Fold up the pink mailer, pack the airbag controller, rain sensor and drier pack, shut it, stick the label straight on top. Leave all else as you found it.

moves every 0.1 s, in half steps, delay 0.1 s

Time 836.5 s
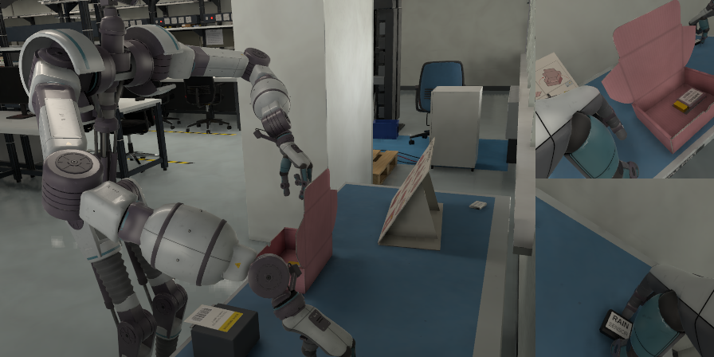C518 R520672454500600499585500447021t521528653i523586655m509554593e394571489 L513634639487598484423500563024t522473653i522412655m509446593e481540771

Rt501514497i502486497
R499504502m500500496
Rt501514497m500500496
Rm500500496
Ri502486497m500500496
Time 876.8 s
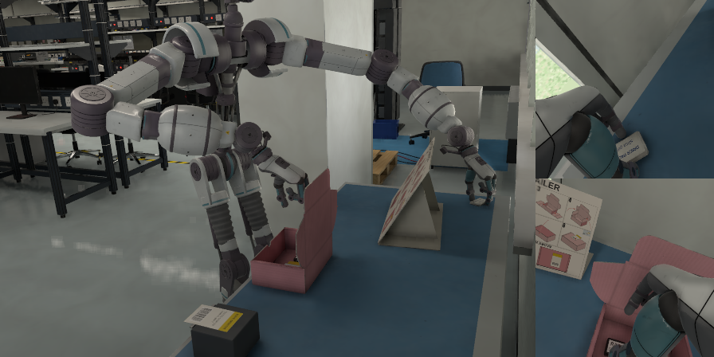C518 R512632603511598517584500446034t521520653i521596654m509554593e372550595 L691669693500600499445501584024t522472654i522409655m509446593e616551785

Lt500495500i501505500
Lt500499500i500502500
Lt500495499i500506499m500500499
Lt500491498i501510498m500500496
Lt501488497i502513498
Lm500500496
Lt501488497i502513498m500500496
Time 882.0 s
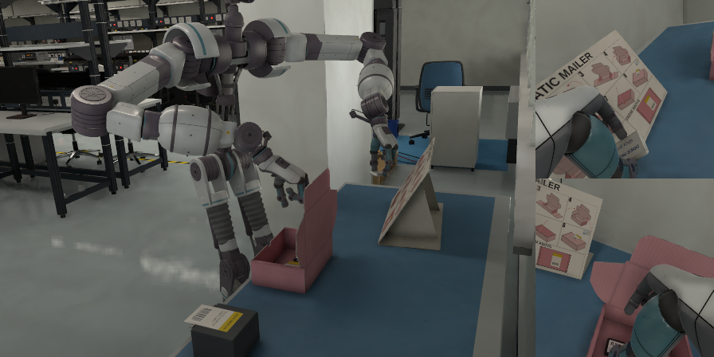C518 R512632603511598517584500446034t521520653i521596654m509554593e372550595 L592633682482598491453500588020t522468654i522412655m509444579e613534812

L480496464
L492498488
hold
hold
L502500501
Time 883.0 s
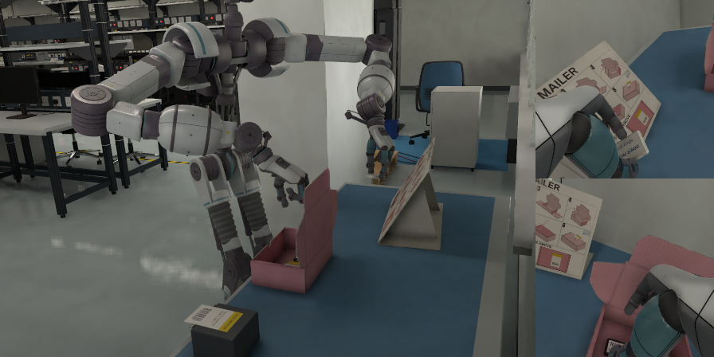C518 R512632603511598517585500447034t521520653i521596654m509554593e371550594 L589632675482598490453500588020t522468654i522412655m509444579e612536807

B499486506
B499484506
B498481507
B498478509
B498475510
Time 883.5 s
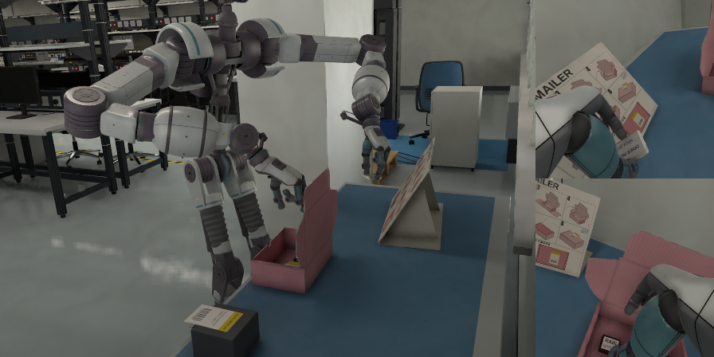C518 R508632599510598517586500448034t521520653i521596654m509554593e368550586 L584632673482598490451500587020t522468654i522412655m509444579e604536806

B498473511
B498471512
B498469513
B498467514
B498465514
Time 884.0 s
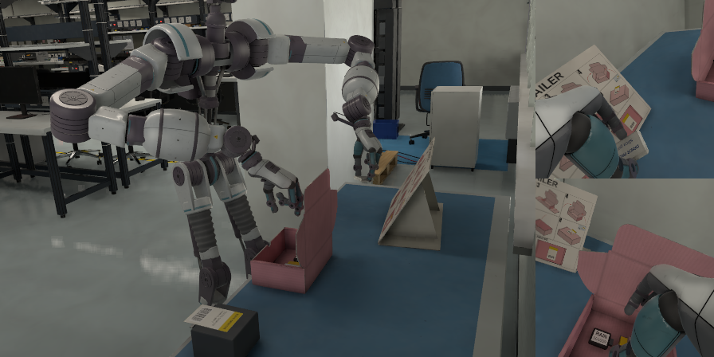C518 R503632592510598518588500452034t521520653i521596654m509554593e363550573 L575632669482598489448500585020t522468654i522412655m509444579e590536802

B497464515
B497462515
B497460516
B498459517
B497458518
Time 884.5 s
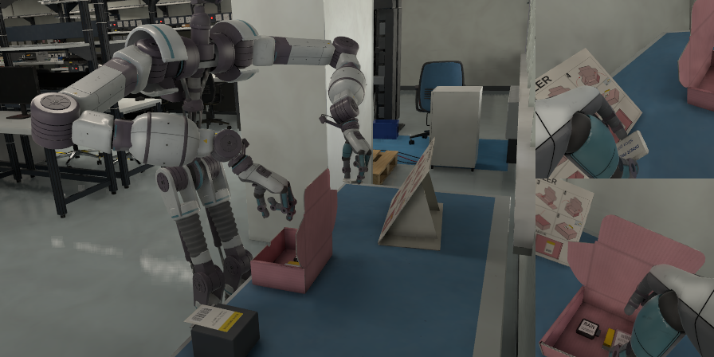C518 R496632583509598518590500457034t521520653i521596654m509554593e358550556 L564632663483598488443500582020t522468654i522412655m509444579e571536797

B497458518
B497457517
B497457517
B497456518
B497456518
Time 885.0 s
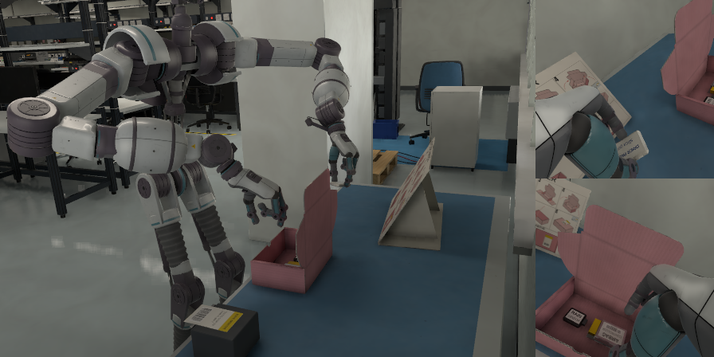C518 R489632572508598519593500462034t521520653i521596654m509554593e353550537 L552632656484598487438500579020t522468654i522412655m509444579e551536791

B497457518
B497457517
B497458518
B498458517
B498459517
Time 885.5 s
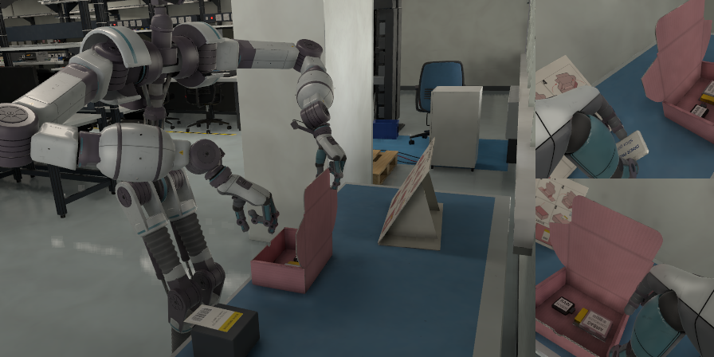C518 R483632561506598519595500468034t521520653i521596654m509554593e349550517 L540632649485598486433500575020t522468654i522412655m509444579e531536783

B497460516
B497462516
B497463515
B498465514
B498467513
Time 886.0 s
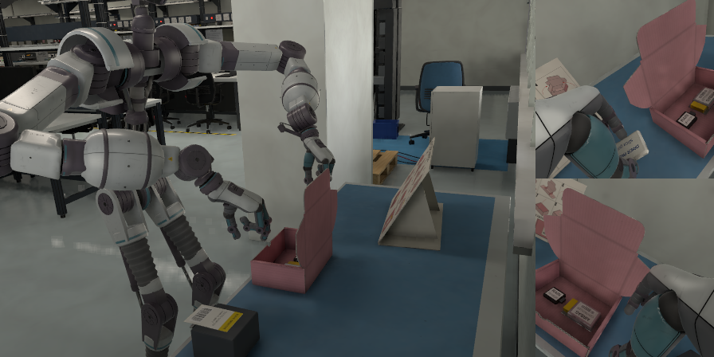C518 R478632551505598520596500473034t521520653i521596654m509554593e347550502 L531631642485598486430500571020t522468654i522412655m509444579e517536776

B498469513
B498471512
B498473511
B498475510
B498478509
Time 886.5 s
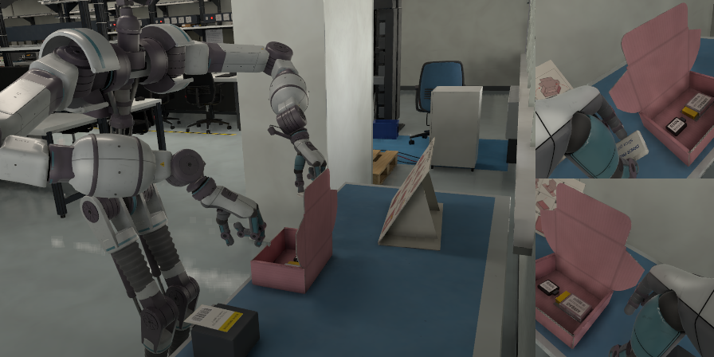C518 R474632541504598520597500478034t521520653i521596654m509554593e345550486 L523632635486598485427500568020t522468654i522412655m509444579e501536767

B498480508
B499483507
B499486506
B499489505
B499492504
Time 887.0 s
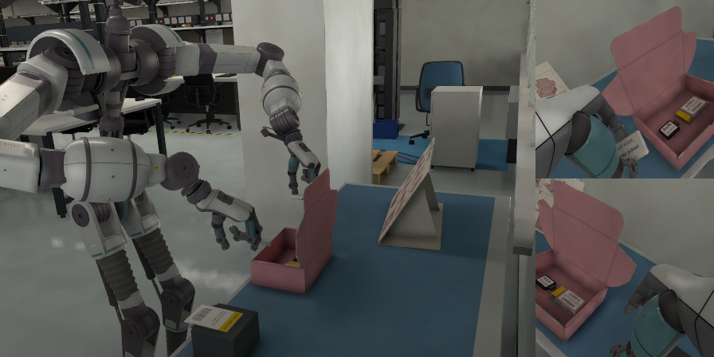C518 R473632536504598520598500480034t521520653i521596654m509554593e345550478 L519632631487598485425500566020t522468654i522412655m509444579e494536763

B500494502
hold
hold
hold
hold
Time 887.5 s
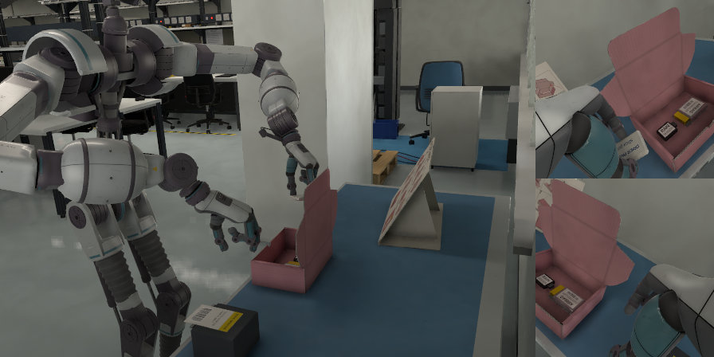C518 R472632535504598520598500481034t521520653i521596654m509554593e345550477 L518632630487598485424500566020t522468654i522412655m509444579e493536762

hold
hold
hold
L488504476503496499500
L473510450505492498500
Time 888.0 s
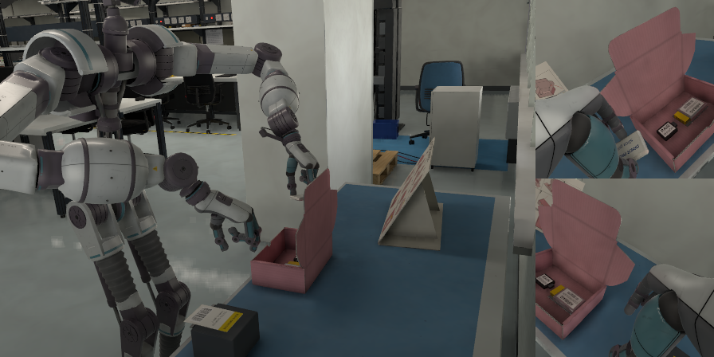C518 R472632535504598520598500481034t521520653i521596654m509554593e345550477 L518632630487598485424500565020t522468654i522412655m509444579e494536761

L455518415509488495500e554540414
L444522393509484493500e566552380
L435524379512480492500e571560352
L433526378512480492500e565564334
L434522376513480490500e552562323
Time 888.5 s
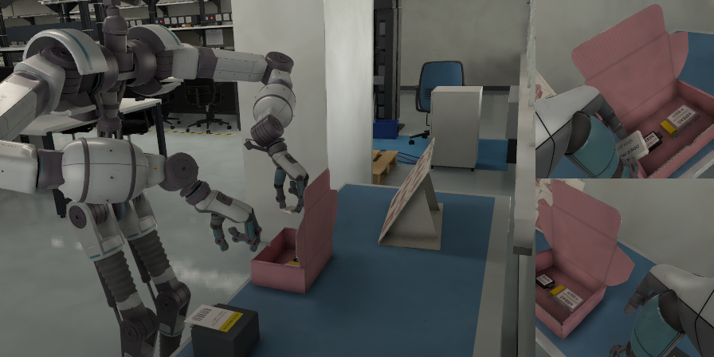C518 R472632535504598520598500481034t521520653i521596654m509554593e345550477 L505637607492599491416498555020t522468654i522412655m509444579e509549732

L437524379513482490500e538562317
L448524382510482491500e522556323
L468530392509484493500e509548344
L510542416507490494500e499534390
L546556441e496526436
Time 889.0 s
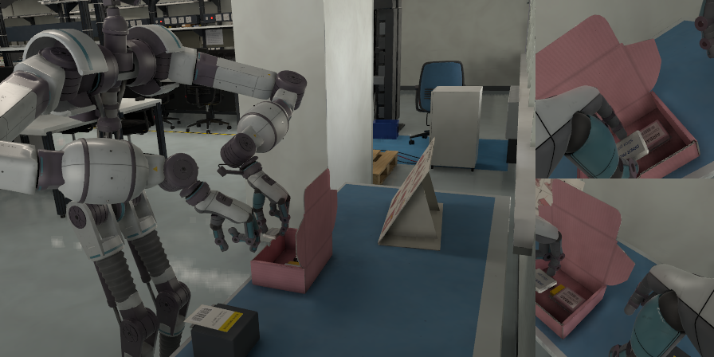C518 R472632535504598520598500481034t521520653i521596654m509554593e345550477 L494643581498600498409499542020t522468654i522412655m509444579e514560698

L551576469e490530470
L533588488500500500500e485540483
L514574497e486536492
L507552499e489526495
L502530501e494516500
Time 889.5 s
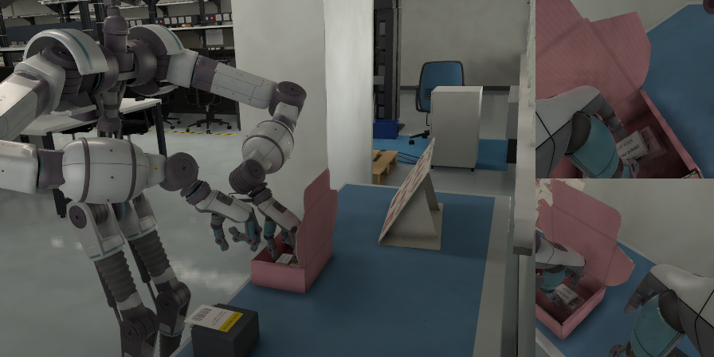C518 R472632535504598520598500481034t521520653i521596654m509554593e345550477 L502660573499600501408499540020t522468654i522412655m509444579e511568688

L502518501
L499510502
hold
hold
hold
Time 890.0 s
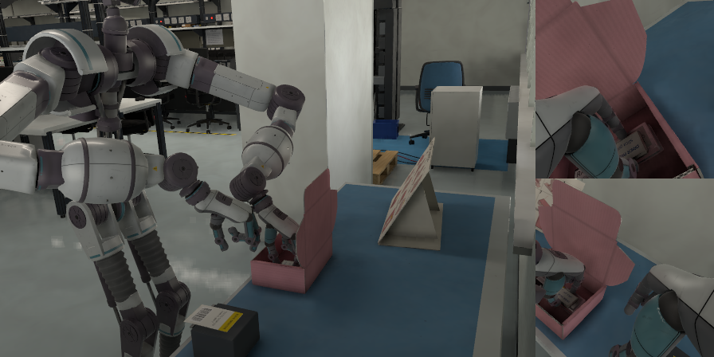C518 R472632535504598520598500481034t521520653i521596654m509554593e345550477 L502664572500600500409500541020t522469654i522412655m509444579e510570688

L500500500500500500500
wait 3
L500502500t500493499i501507499
L499504502t500499500i500501500
Lt500501500i500499500
L501504503
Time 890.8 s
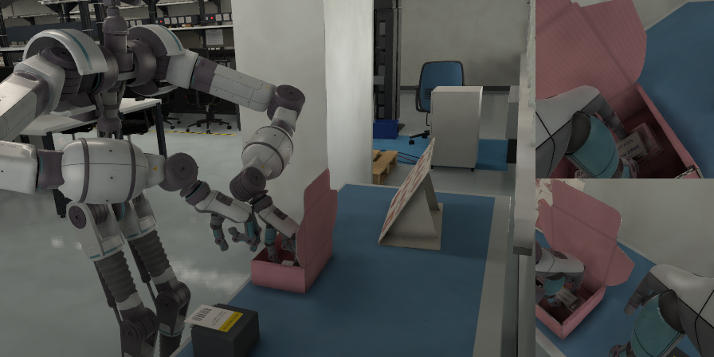C518 R472632535504598520598500481034t521520653i521596654m509554593e345550477 L502664572500600500409500541022t522470654i522411655m509444579e510570688

Lt500501500i500499500
Li500499500
Lt500504500i499495500
Lt500510499i499491500m500501506
Li499489500m500502509
Lt500505500i499491500m500502509
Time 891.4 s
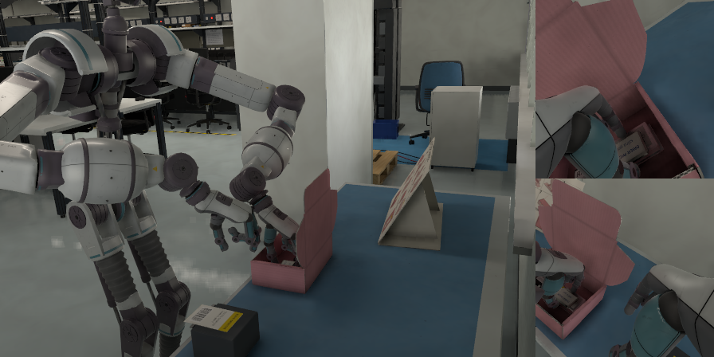C518 R472632535504598520598500481034t521520653i521596654m509554593e345550477 L502664573500600500409500541034t522479653i522403655m509445584e510570688

Li500499500m500500507
Lt499499500i500504500m500500505
Li500505500
Li500504500m500500502
hold
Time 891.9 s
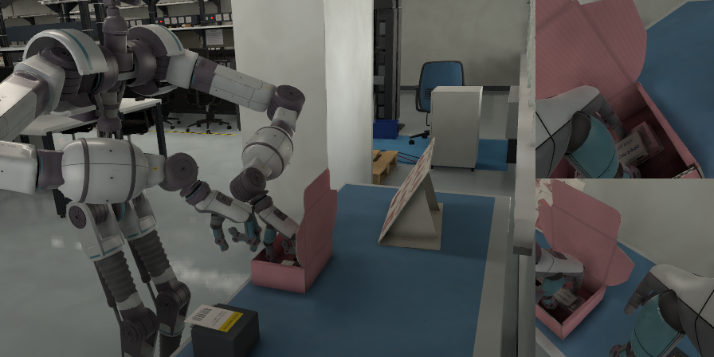C518 R472632535504598520598500481034t521520653i521596654m509554593e345550477 L503664573500600500409500541033t521479653i521405655m509446592e510570688

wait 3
L500496500
L500486500
L498472499
L497458501e509476504
L489442506e513468505
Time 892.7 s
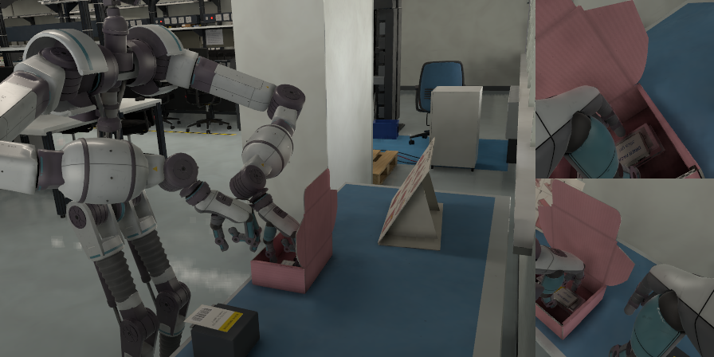C518 R472632535504598520598500481034t521520653i521596654m509554593e345550477 L502661573500600500409500541033t521479653i521405655m509446592e511568689

L471422512e513464510
L454420518e511470511
L453434520e508476507
R501502507502502501500t500503500i500498500 L466460525t500498500i500503500e504486517
R507510525509504499500t500506500i501494500 L498480536499500502500t500495500i500505500e501488541
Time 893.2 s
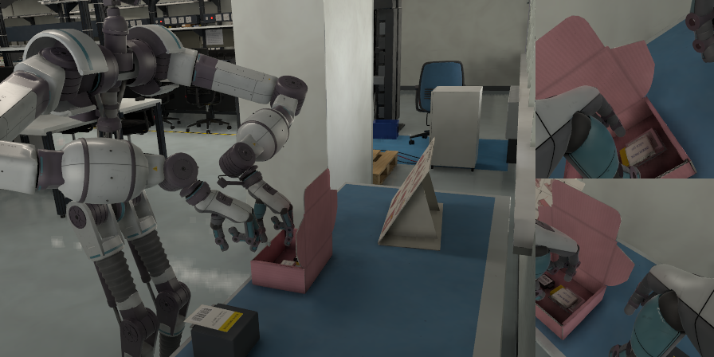C518 R472632535504598520598500481034t521520653i521596654m509554593e345550477 L494644577500600499409501541033t521479653i521405655m509446592e513561692

R515518549518510499500t500509500i501491501 L534488555494498504500t500491500i500505500e498482579
R519530575526514500500t500501500i500499500 L562492581489498506500t501496500i501505500e494474623
R523536591530518499500t501509498i501491498m500500498 L575492602484498507500t501496500i501505500e482468650
R527536599533520498500t500501500i500497500m500500501 L581488610483498506500t500501500i500502500e472462659
R525536599536520497500t500503500m500500501 L581486608483498506500t501491498i501509498m500500499e461460655
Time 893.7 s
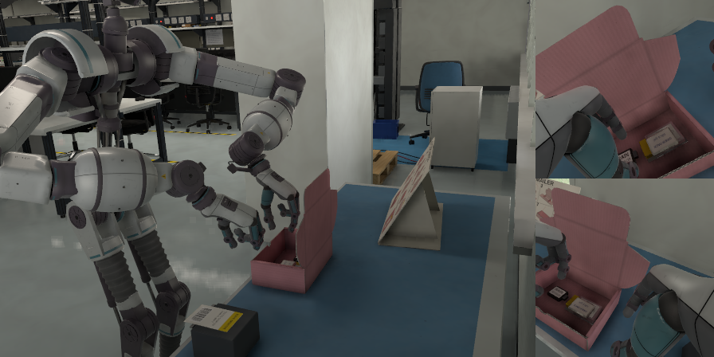C518 R477638552507592538595505470021t522529653i522587654m509554592e353561479 L505641594497600491408501539022t522472653i523413655m509446592e511555721

R523540598535520499500t499501501i500499501 L579488608484498507500t500499500i500502500m500500501e452460645
R522536589533520498500t500509498i501491498m500500499 L579488608484498507500t500498500i500503500e445460635
R518530574527516498500t500499500i500499500m499500500 L579488608484496507500t500491498i501509498m500500498e441458625
R510536549518510499500t500499500i500501500 L581490604482496508500t499500500i500499500m499500500e440464610
R507550525t500497501m500500501 L581484593480496507500e445462594
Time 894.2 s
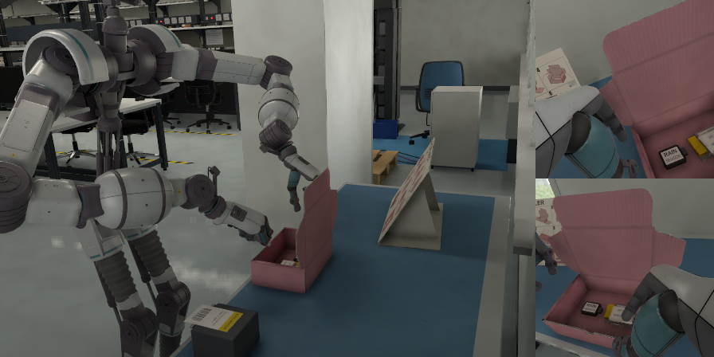C518 R483646574516579559590514458015t522533652i523582654m508554592e358578487 L525638620492597478407501537011t522465652i523421653m509446592e498545754

R501566509503502499500t500501500i500499500 L577484566472496510500m500500502
R501562498t500501500i500499500 L575476517462494515500t500503501
R501544498t501508499i501492499m500500498 L568472480457494515500
R501530498t500502500i500499500m500500499 L555474466462494513500
R501516498t500504500i500497500m500501500 L537482472472496510500
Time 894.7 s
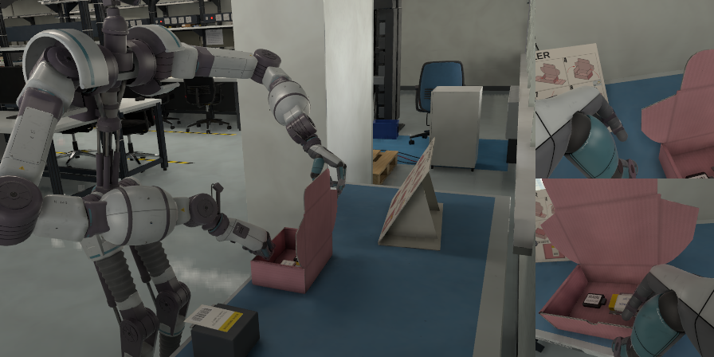C518 R483658576517577561589514458014t522533653i523582654m509554593e358584490 L542632627485588454406501534018t521469653i523415654m509446593e492542763

R501506498t499502501i500498501m500500501 L518490483483498506500
L504498495493498501500
R497502501t500504500i501496500
Rt500505500i501495500
Rt500505500i500495500
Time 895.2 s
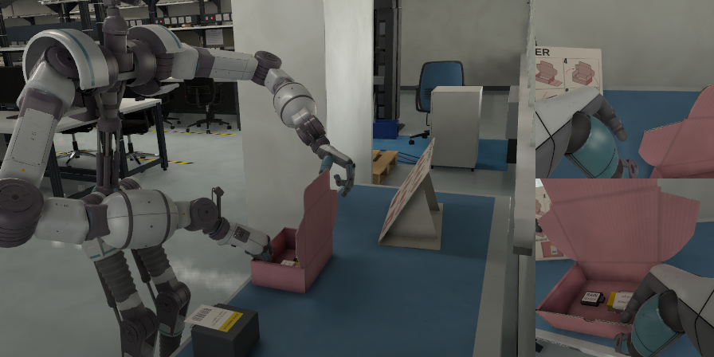C518 R483660576517578561589514457006t521539653i524577655m509554592e358585491 L546629623482580443405501532019t521470653i523415654m509446593e492543762

Rt500505500i500495500
Rt500505500i500495500
Rt500505500i501495500
Rt500505500i501495500
Rt500505500i501495500
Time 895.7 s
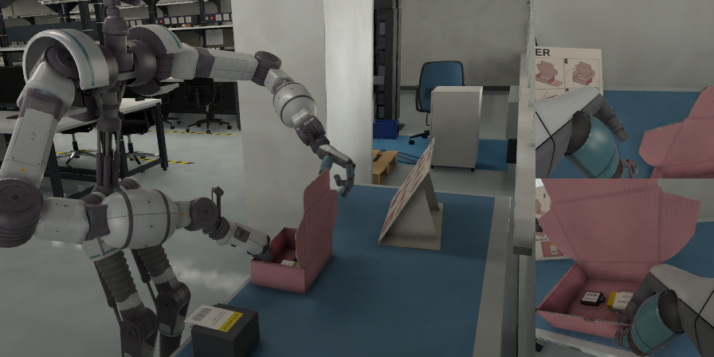C518 R483660576517578561589514457000t522546653i524569655m509554592e358585491 L546629623482580443405501532019t521470653i523415654m509446593e492544762

Rt500503499i500496499 Lt500498500
Rt501514495i502486494m500500498 L498504495
Rt502524490i504476489m500500496 L492508488499498497500t500493499i500505499m500500498
R500506500t503528487i505472486 L485514479500496496500t500499500i500501500m500499500
R500510500t503526489i504474488m500500496 L479518472498496495500t500496499i500502500m500500499
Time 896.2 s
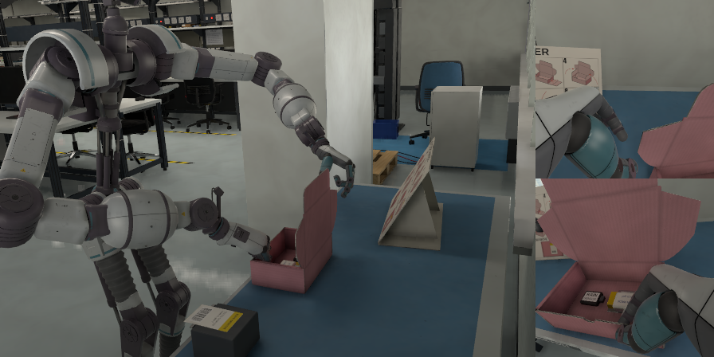C518 R483660576517578561589514457000t522549653i527566655m509555589e358586491 L545630622483580442405502531014t521466653i523417654m509446592e492547761

R500514500m500500496 L477520467498496495500t500502501i499497501m500500501
R500518500t502527488i503473487m500500496 L476522469499496493500t500502500i500499500e499540487
R500520500m500500496 L479518472498496495500e499534487
Rm500500496 L486514477498496495500t500501500i500501500e499528491
L494508487
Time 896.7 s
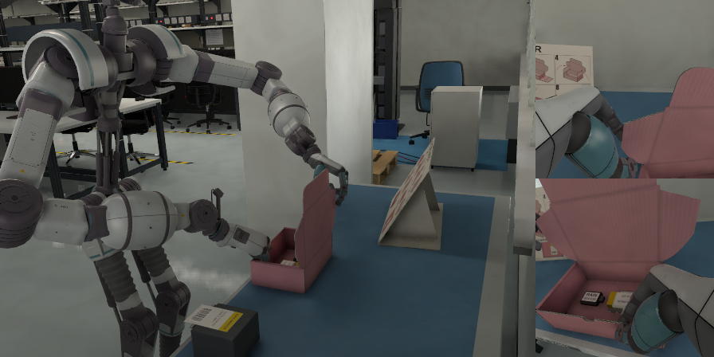C518 R483661576518577561589513457000t523549653i526566654m509555584e358586491 L540635615488580441404507528016t521467653i523416654m509446593e492555758

Rm500500496 L498506495
hold
Lt500499500i500502500
Lt500495500i500501500
hold
